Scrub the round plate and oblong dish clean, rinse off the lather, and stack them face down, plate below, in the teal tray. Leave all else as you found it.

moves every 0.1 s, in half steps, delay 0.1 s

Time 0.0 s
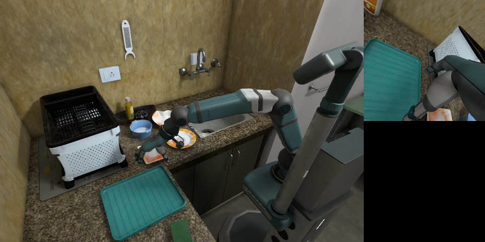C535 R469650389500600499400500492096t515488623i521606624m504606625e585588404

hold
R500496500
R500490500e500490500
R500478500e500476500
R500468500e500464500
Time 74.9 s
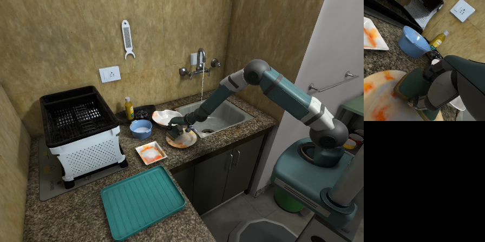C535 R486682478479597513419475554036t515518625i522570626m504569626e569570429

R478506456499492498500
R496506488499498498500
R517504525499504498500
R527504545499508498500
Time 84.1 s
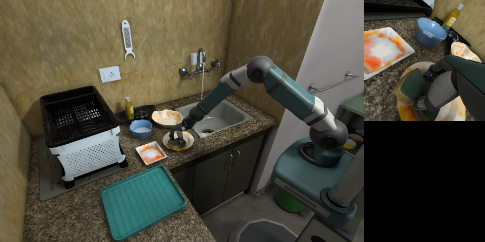C535 R491683456492597479430509571035t515519625i522569626m504569626e569563422

R467502513
R449502520
R460504517
R498502501
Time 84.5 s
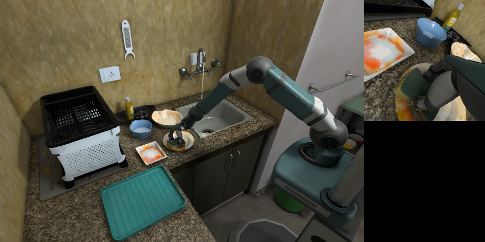C535 R487683457492597479430510571036t515518625i522569626m504569626e568566422

R537502489
R555502482
R544502485
R504504499499500498500
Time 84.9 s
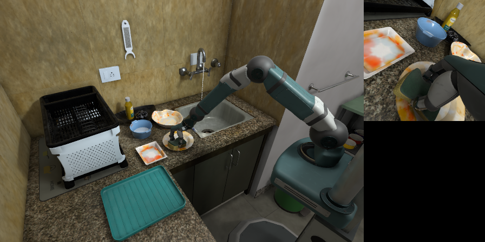C535 R491683456492597479430509571036t515519625i522569626m504569626e569563422

R469504512
R451502518
R460502517
R498502501
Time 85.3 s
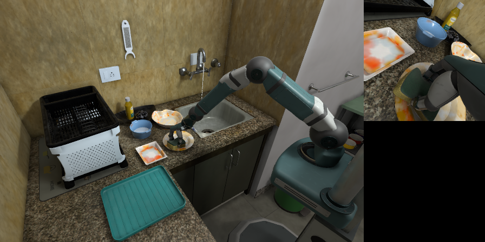C535 R488683457492597478430510571036t515518625i522569626m504569626e568565422

R536502487
R555502482
R546502487
R506504501
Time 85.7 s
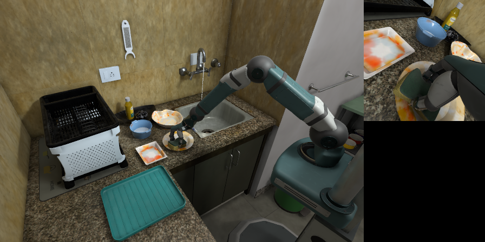C535 R491683455492597479430510571036t515519625i522570626m504569626e569563422

R469504512
R450502517
R460502514
R500502503
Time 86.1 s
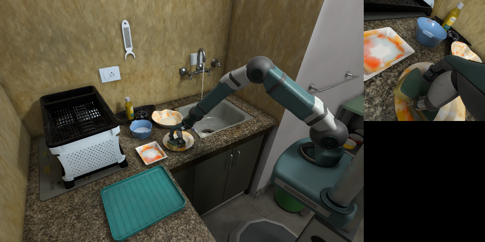C535 R488683457492597478430510571036t515518625i522569626m504569626e568565422

R529502492
R528502491
hold
hold
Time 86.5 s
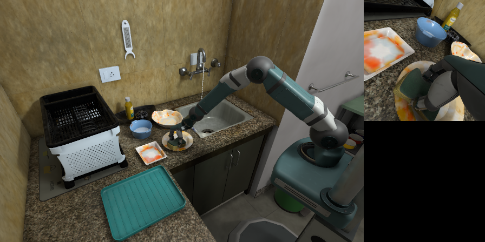C535 R489683456492597479430510571036t515519625i522570626m504569626e569564422

hold
R525504493
R540508489
R513506497
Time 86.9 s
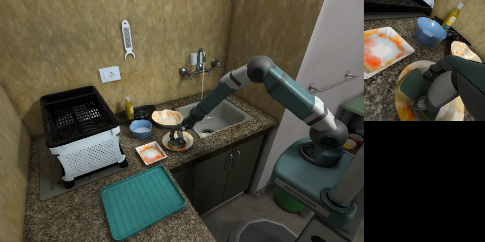C535 R491683455492597479430510571036t515519625i522570626m504569626e569563422

R475504510
R451506518
R454504519
R491502505
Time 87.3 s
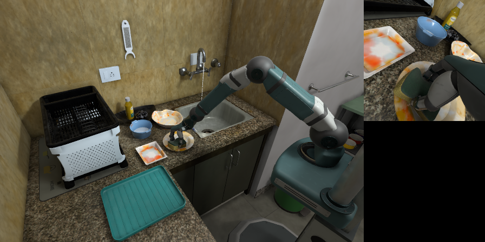C535 R488684457492597478430510571036t515518625i522569626m504568626e568565422

R531504491
R552504482
R552504482
R515504496
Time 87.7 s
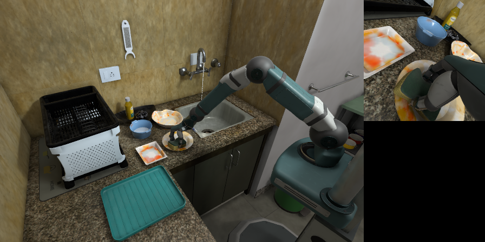C535 R491683456492597479430510571035t515519625i522569626m504569626e569564422

R475504510
R451504518
R454504519
R491502505
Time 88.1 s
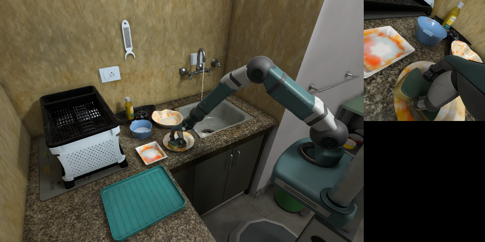C535 R489684456492597478430510571036t515518625i522569626m504568626e568565422

R531502491
R553502484
R550504483
R515504496
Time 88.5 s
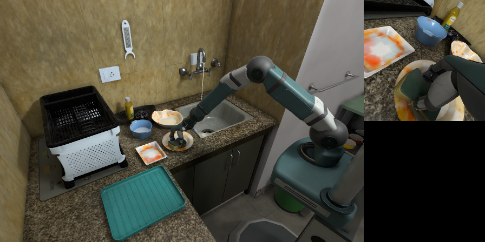C535 R491683456492597479430510571036t515518625i522569626m504569626e569563422

R475504510
R451504518
R452504517
R491502505
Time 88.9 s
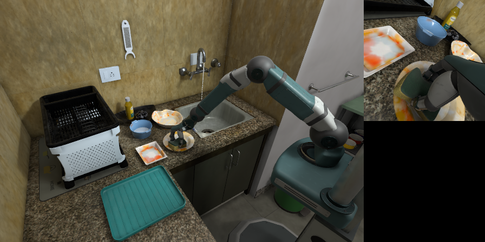C535 R489684456492597478430510571036t515518625i522569626m504568626e568565422

R531502491
R553502484
R550504483
R515504496
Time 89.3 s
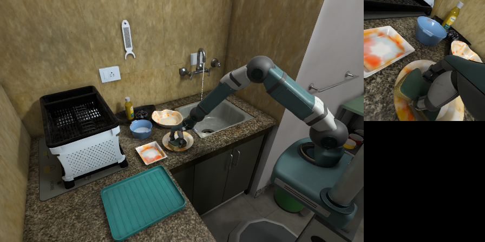C535 R492683456492597479430510571036t515518625i522569626m504569626e569563422

R475504510
R452504517
R452504517
R489502506
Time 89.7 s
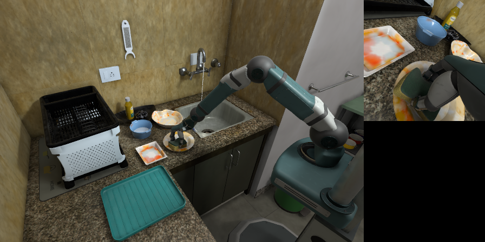C535 R489684456492597478430510571036t515518625i522569626m504569626e568565422

R531504491
R555502482
R550502483
R513504497
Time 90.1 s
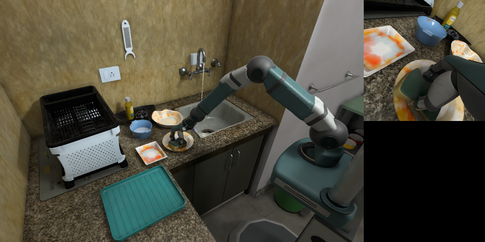C535 R492683455492597479430510571036t515518625i522569626m504569626e569563422

R473504511
R452504517
R454504516
R491502505
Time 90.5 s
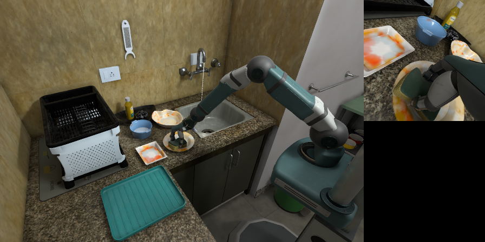C535 R489684456492597478430510571036t515518625i522569626m504568626e568565422

R531502491
R553502484
R550504483500500500500
R513504497
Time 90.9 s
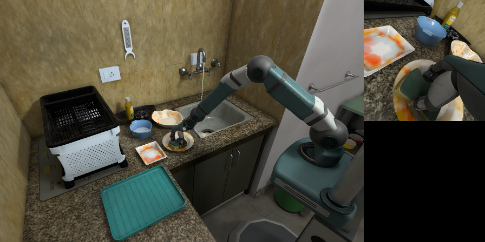C535 R492683455492597479430510571036t515518625i522570626m504569626e569563422

R473504511
R451504518
R455502517502498499500
R491502505
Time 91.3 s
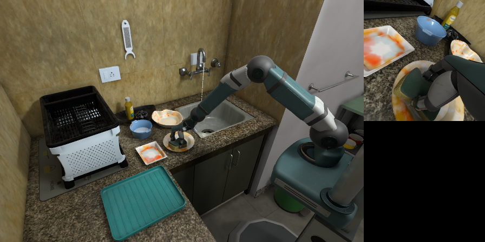C535 R489684456492597478430510571036t515518625i522569626m504569626e568565422

R527496492
R531462491
R516432495
R503444500
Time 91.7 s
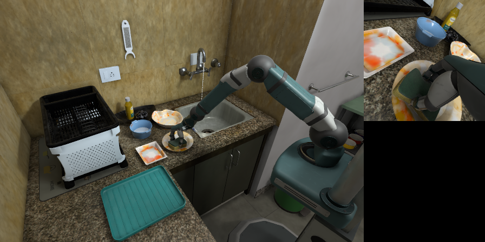C535 R491681456492597479430510571036t515518625i522570626m504569626e570562421

R500476500
hold
hold
hold
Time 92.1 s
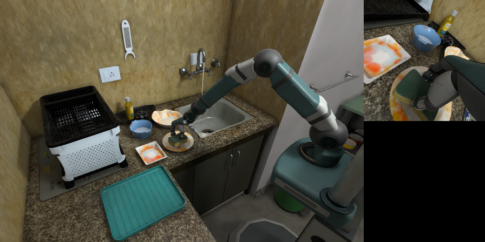C535 R491673456492597479430510571036t515518625i522570626m504569626e573558420

R505500496503498500500
R530498479516484508500
R556496458532468515500
R570496447543460519500
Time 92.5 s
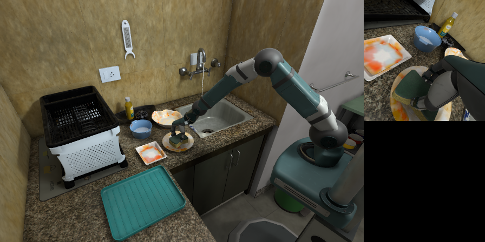C535 R493674454491598483426505567036t515518625i522570626m504569626e574556419

R569502448545462518500
R549522462533474512500
R530538479519486508500
R519536505507498502500
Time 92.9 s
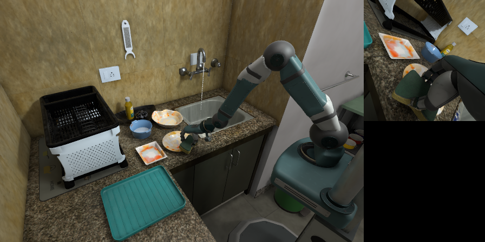C535 R506674446480598508413479544036t515518625i522570626m504569626e578550415

R519520528500508500500
R522508544496514501500
R526504549497514502500
R524502550497514502500
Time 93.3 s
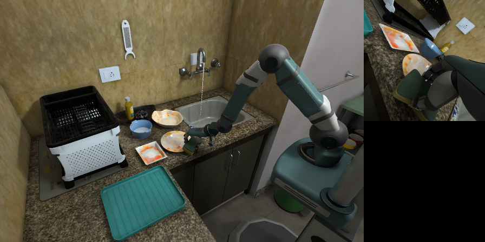C535 R511679450479597511415476547036t515518625i522570626m504569626e577553418

R524496547496514501500
R518470536497510500500
R512448521500506500500
R506458511
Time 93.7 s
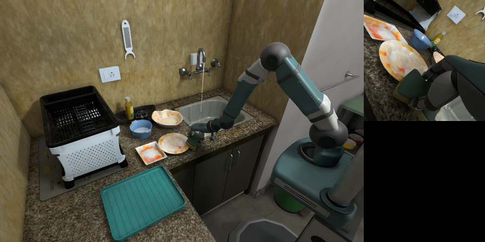C535 R515677459479597511420477555036t515518625i522570626m504569626e580552422

hold
hold
hold
hold
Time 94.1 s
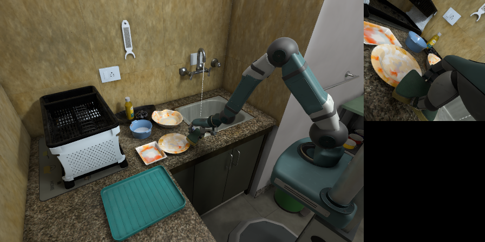C535 R516672460479597511420476556036t515518625i522570626m504569626e584548420

R456500496495494491500
R409502495492488483500
R388502494491486479500
R393504493490486477500
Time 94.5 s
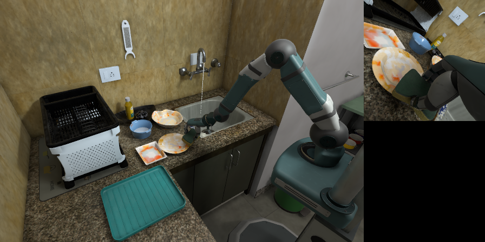C535 R507672460484598508417483553036t515518625i522570626m504569626e581550420

R403510493492488481500
R418524493493490485500
R452540494495494491500
R483546498
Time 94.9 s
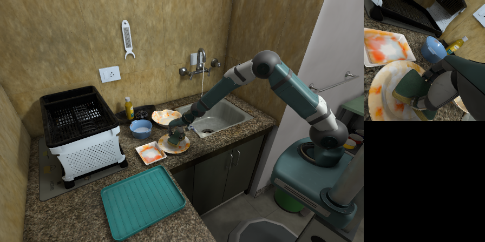C535 R487675458499600500411499546036t515518625i522570626m504569626e571560420

R507538505501502502500
R520528512501504502500
R530518519500506500500
R536512523500506500500
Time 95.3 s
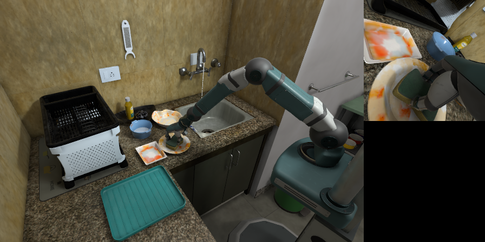C535 R487683459500600500411500546036t515518625i522570626m504569626e567566422

R540508525500506500500
R541506526500508500500
R542506528500508500500
R537506527500506500500
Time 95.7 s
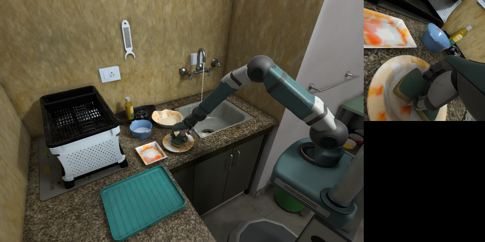C535 R494684464500600500414500550036t515518625i522570626m504569626e570564424

R513506526500504500500
R490506520
R498506507
R521504491
